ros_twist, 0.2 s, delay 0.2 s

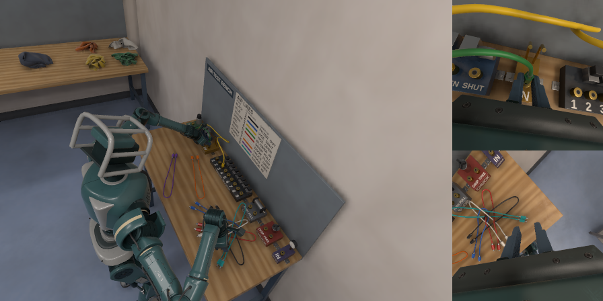R 337 -380 288, 26 -16 -95, -54 -84 0, 27. L 676 365 75, 69 -2 -72, -3 -100 0, 16. Base. Camera -42 -755 1344, 44 56 -70, 85 -51 13

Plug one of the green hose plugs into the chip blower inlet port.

right_twist: {linear: {x: 0.000, y: 0.000, z: 0.000}, angular: {x: 0.00, y: 0.00, z: 0.00}}
right_gripper: {position: 0.027}
left_twist: {linear: {x: -0.001, y: -0.002, z: -0.018}, angular: {x: 0.00, y: 0.00, z: 0.00}}
left_gripper: {position: 0.000}
cmd_vel: {linear: {x: 0.000, y: 0.000}, angular: {z: 0.00}}
